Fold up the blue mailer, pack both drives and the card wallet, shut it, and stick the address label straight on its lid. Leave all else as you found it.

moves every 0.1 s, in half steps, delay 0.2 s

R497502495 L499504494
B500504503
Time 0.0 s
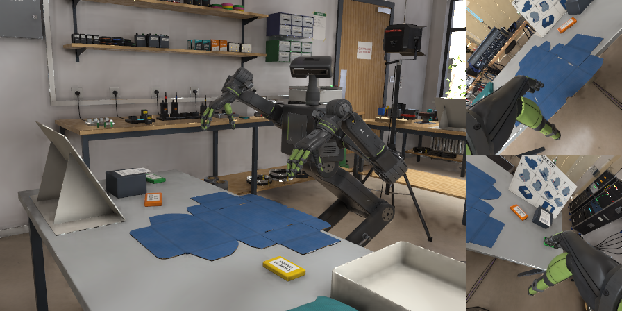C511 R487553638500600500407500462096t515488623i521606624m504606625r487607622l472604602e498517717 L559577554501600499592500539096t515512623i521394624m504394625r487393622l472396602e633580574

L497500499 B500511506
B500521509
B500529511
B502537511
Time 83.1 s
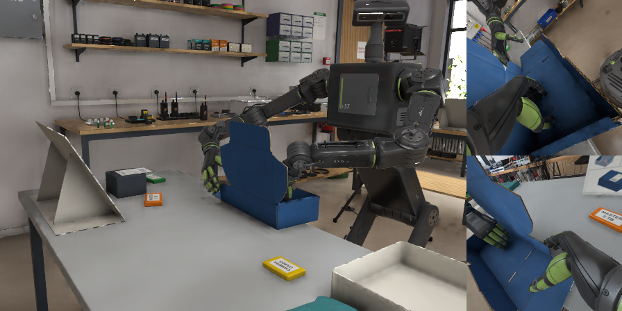C511 R497593585569564465441521422095t515492624i521602625m504601625r487602622l472601604e525546679 L536604536500600499552499414049t515485624i521421625m504421625r487421622l472418609e619548511

Rt500498500i500502500m500503500r500503500l500502499 Lm500495502
R516496507504500495500t500496499i500504499m500505500r500505500l500503498 Li499492501
R537492516511500491500
R549490521513500490500
R553492516511498491500
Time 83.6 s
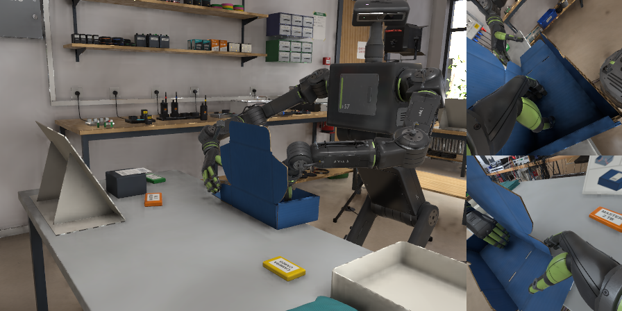C511 R498593586570563466441523422096t515490624i521604625m504604626r487605622l472603603e525546679 L536604536500600499552499414050t515486624i521421625m504420625r487421622l472418609e619548511

R556494505509498495500
R558498497504500500500e502488524
R560502491499506505500i500497501
R558502488494512510500
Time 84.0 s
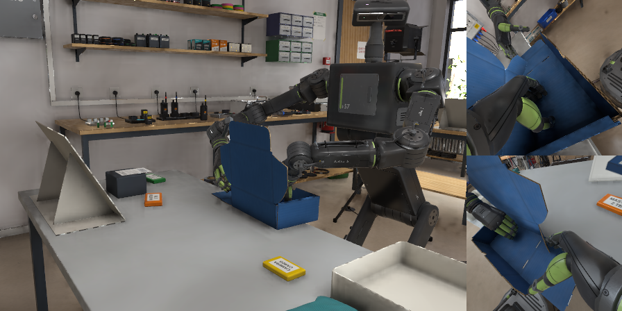C511 R510591589573562471443533425096t515488623i521608623m504606626r487607622l473601604e525543686 L536604536500600499552499414050t515486624i521421626m504420625r487421622l472418609e619548511

R542506492490516510500i500497501 Lm499496502
R522512499485518511500 Li499491500
R509516504485518511500
R507518505484518509500
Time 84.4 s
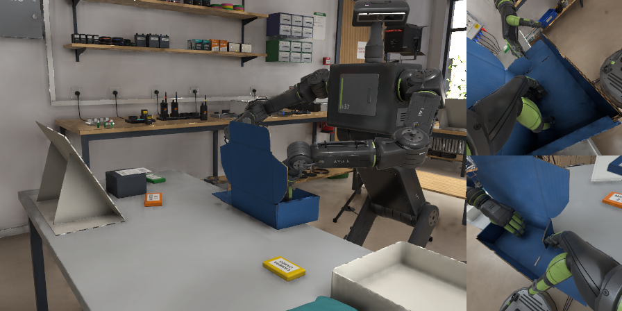C511 R521592587566565463435526429096t515488623i521606624m504606626r487607622l473601604e528541693 L536604536500600499552499414050t515486624i521421626m504420625r487421622l472418609e619548511

R493512495485518511500
R469504483489518513500t500502501i500496502m500498500r500498500l499500500
R469500470493518516500t500507502i500493502r500492500l500497501
R484500461498518520500t500518504i500489502m500495500e523556480
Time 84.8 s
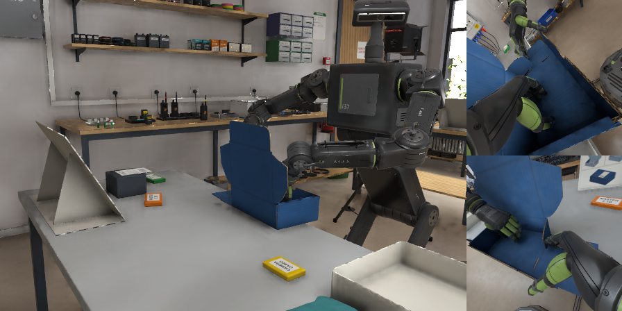C511 R521596586554566448423513437096t515488623i521604625m504606626r487607622l473601604e531542698 L536604536500600499552499414050t515486624i520420625m504421625r487421622l472418609e619548511

R502500455502516520500t500511503i500496501m500498500e533572469
R516498452507512517500t501507502i501500499m500498500r500496500l499501500
R527498447509510516500i501504498r500501500l499504498 Li500493500
R535498445508508514500i501502498m500499500 Lm499495502
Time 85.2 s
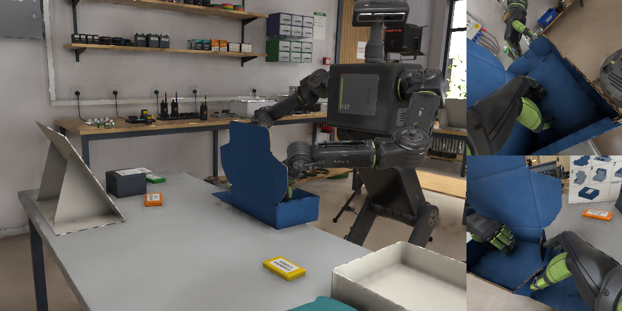C511 R517596579538571440415500447085t514497625i520591628m504602625r487599622l473595607e535552694 L536604536500600499552499414050t515486624i520420625m504421625r487421622l472418609e619548511

R538498446510506513500t502504501m500499500
R537498449511506515500t502503501i501501499 Li501493501
R528498461507506512500t501505501i500501500m500497500 Li501494501m499494502
R514500480t501505500i500499500m500497500
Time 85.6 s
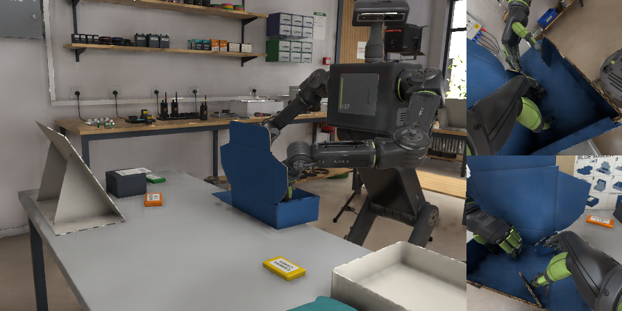C511 R523596568527578443413494451081t514501626i520592627m504601625r487600622l472599605e540564683 L536604536500600499552499414051t515486624i520419625m504421625r487421622l472418609e619548511

R493494511501498497500t501505500i500498500m500497500 Li501495500
R470484545497494490500t501504500i500498500e471456549
R460472567t500505500i500498500m501497500 Li501496500
R466460573498502501500t500505500 Li500497500
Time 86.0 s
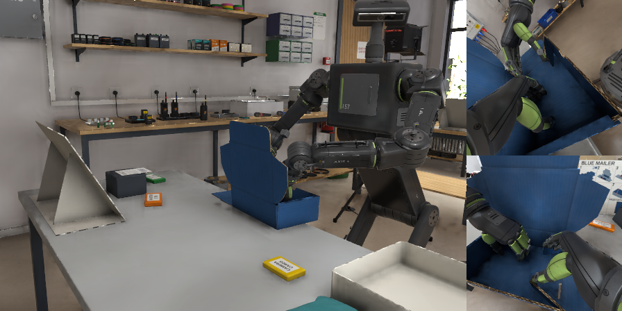C511 R526595564522581445412492453071t515508627i521591627m504598625r487600622l472599605e542568678 L536604536500600499552500415052t515486624i521419626m504420625r487421622l472418609e619548511

R474456568501502509500t500506499i500494499m500496500r500495500l500497502 Lm499495502
R481458559503500512500t501506499i500493499m500497500
R486464547504492516500t501507499m500496500
R496476533505478518500t500483498i500510499m500501500 Li500497501m498495502
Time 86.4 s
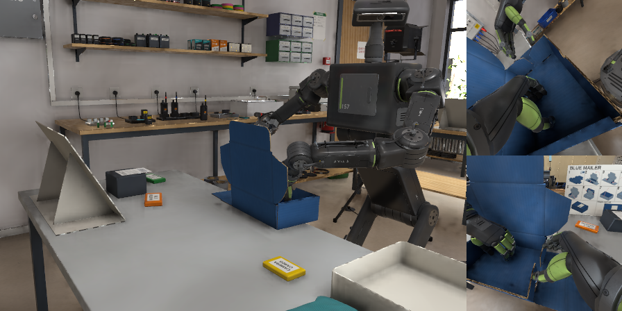C511 R518587579522580444412491453062t515514627i521587627m504595625r487599622l472599605e538556693 L536604536500600499552499415051t515486624i521419625m504421625r487421622l472418609e619548511

R501484522505470518500
R500488516506474515500m500502500
R499494510504486507500 Li501497501
hold
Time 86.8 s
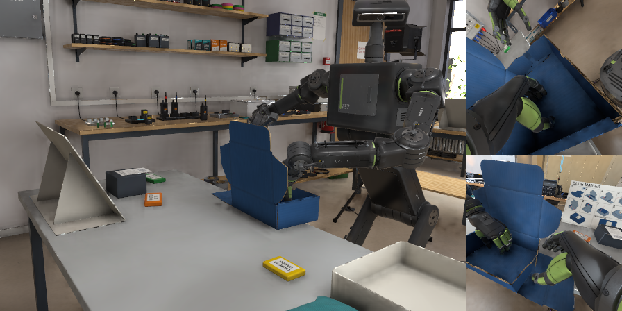C511 R517582587519584450421482441072t515506625i521591625m504594625r487595622l472596607e536545702 L536604536500600499552499415050t515486624i521420625m504421625r487421622l472418609e619548511

hold
L500500500500500500500m499495501
Li500497500
L500500500i500500499m500496501
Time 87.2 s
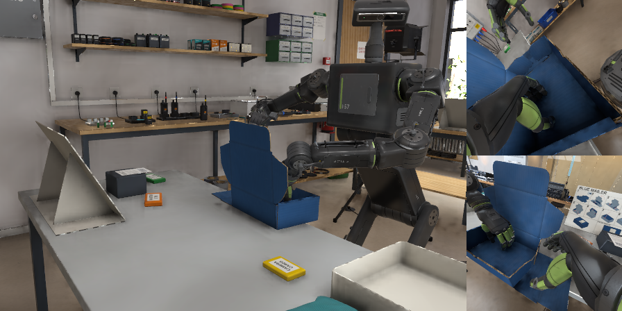C511 R517581589519586453426481436079t515500624i521594625m504594625r487595622l472596607e535542703 L536604536500600499552499415050t515486624i521420626m503421625r487421622l472418609e619548511

Li500503499m501499500
Lm501500500
Li500502500
R504498502502496503500 L506508499496500498500m501502500
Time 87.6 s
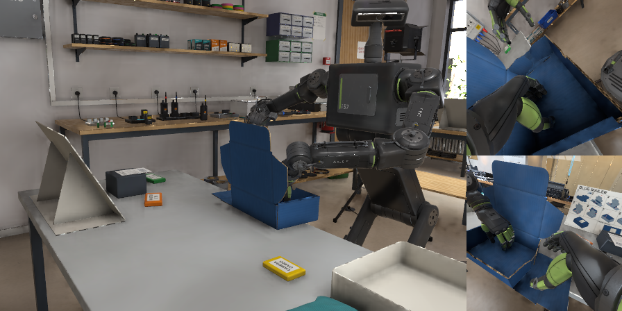C511 R516581589520586453426481436079t515500624i521594625m504594625r487595622l472596607e535542703 L535604536500600500552500414052t515486624i521419625m503418626r487421622l472418609e619548511

R503496505502490508500 L511520498495500496500
R503492510504482511500 L514524497494500494500m500502500
R504490516506474515500 Lm500503500
R504486519507470517500 Lm501503501
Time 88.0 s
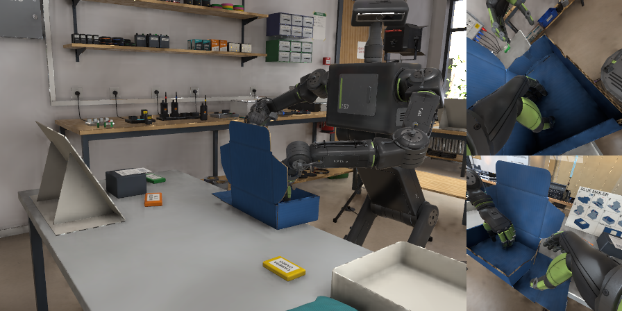C511 R517581589519587454429480433079t515500624i521594625m504594625r487595622l472596607e534541704 L535604536500600499552499415051t515486624i521421625m504418625r487421622l472418609e619548511

R505484520507470517500 Lm501504501
R505482520506468519500 Li500500501m501504501
R505484520506468519500 Lm501505501
R506488522507474517500
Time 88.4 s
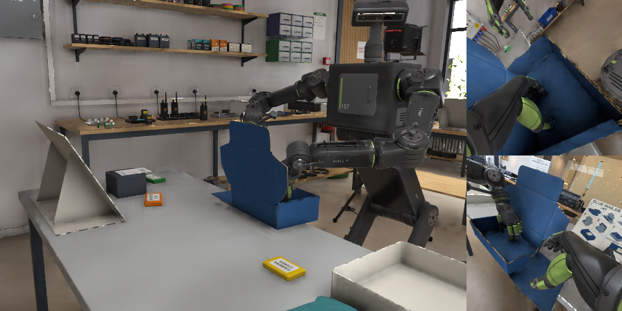C511 R517579594518591462447477419080t515500624i521594625m504594625r487595622l472596607e533532706 L535604536500600499552499415051t515486624i521421625m504418625r487421622l472418609e619548511

R508492526506482515500 L513524495494500494500i500499500
R511498531503498512500 Lm501505500
R515506535499518510500 Lm501506500
R517512538495528507500e534482538
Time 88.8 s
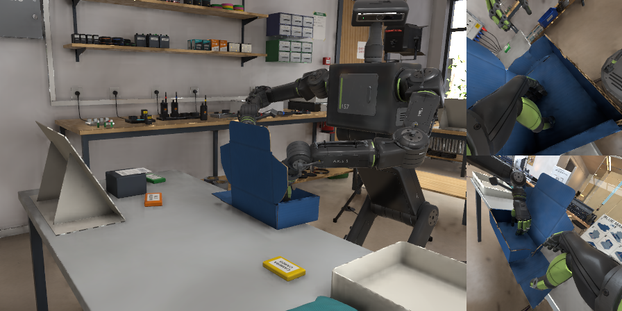C511 R518576600513595470467475409080t515500624i521594625m504594625r487595622l472596607e533526709 L535604536500600499552499415051t515486624i521421625m504419625r487421622l472418609e619548511

R518512536494530506500e533490534
R518514536497530506500e527486526 L513524495
R515514535495532507500 Lm500506501
R516514537495532507500 Li500498501
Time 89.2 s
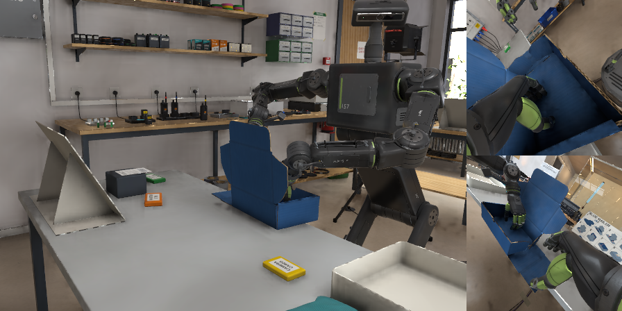C511 R521578608501594466453471417080t515500624i521594625m504594625r487595622l472596607e539521717 L535604537499600499553499415050t515486624i521421625m504420625r487421622l472418609e619548511

R516514537495534507500
R516514537493534508500
R513528531490530510500
R510550522486524515500
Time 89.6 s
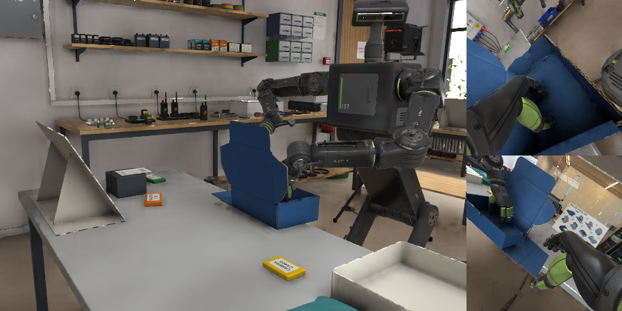C511 R524581616486592465436464432080t515500624i521594625m504594625r487595622l472596607e543517721 L535604537499600499553499415050t515486624i520422625m504420625r487421622l472418609e619548511

R508574509482518522500 Li501497500
R506590503480514525500
R508598498479510528500
R510598497479508528500 Li502497501m500506500
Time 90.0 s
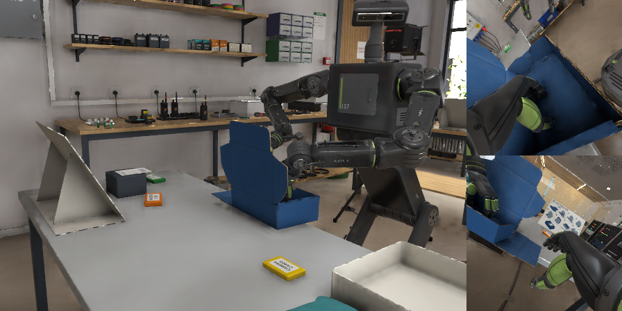C511 R525591621469585459430450449080t515499624i521594625m504594625r487595622l472596607e549530722 L535604537499600499552499415050t515486624i520421626m504420626r487421622l472418609e619548511

R509568495486504520500
R504524495
hold
Lm501500500
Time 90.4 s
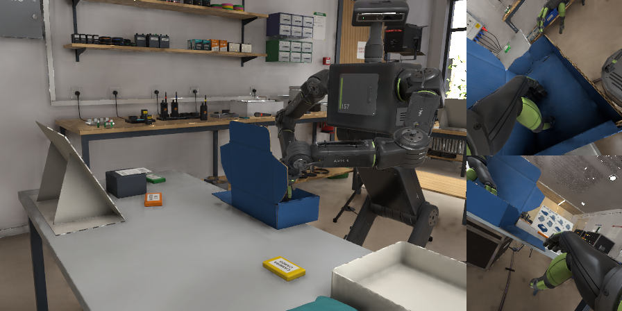C511 R527610621451571449439431462080t515499624i521594625m504594625r487595622l472596607e565553719 L535604536499600498553499415049t515486624i521421626m504423625r487421622l472418609e619548511

Lm501499500
Lm500498500
R499498498 Li501500500m500497500
R496500498 Lm500496500
Li501501500m500496500
